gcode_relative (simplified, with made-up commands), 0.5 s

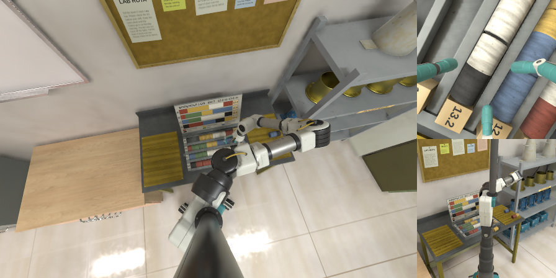R 76 -483 71, 11 15 -98, 71 -71 -3, 75, tips 0 -49 200, 35 22 199, -35 22 199. Base. Head -57 68. Camera 1 -61 1182, 21 -31 -93, -84 -55 0

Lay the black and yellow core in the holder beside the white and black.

G91 G1 X43.4 Y24.8 Z33.8 A-2.9 B-0.6 C6.8 S74.4
M100 (thumb) 0.0 4.2 0.0
M100 (index) 1.0 -0.3 0.2
M100 (middle) -1.1 -0.4 1.2
